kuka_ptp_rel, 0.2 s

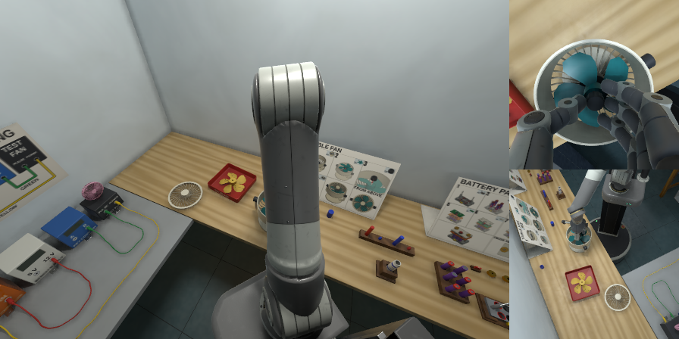R joints 13 25 -17 125 -1 41 129, 427 -203 154, -5 0 -100, -100 -6 5, 28, tips 0 -24 176, 30 18 176, 0 27 179, -30 17 176. Torso joints 829. Base. Head -27 46. Camera 12 120 890, 62 -31 -72, -45 -89 0

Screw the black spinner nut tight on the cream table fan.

PTP_REL {A1 3.04, A2 -0.83, A3 4.22, A4 0.74, A5 -4.15, A6 -1.61, A7 -16.97}
GRIP(36.7)
SET_thumb({thumb_x 0.0, thumb_y -5.5, thumb_z 0.3})
SET_index({index_x 0.0, index_y 5.1, index_z 1.0})
SET_middle({middle_x 0.0, middle_y 4.0, middle_z 0.1})
SET_ring({ring_x 0.0, ring_y 5.9, ring_z 1.0})
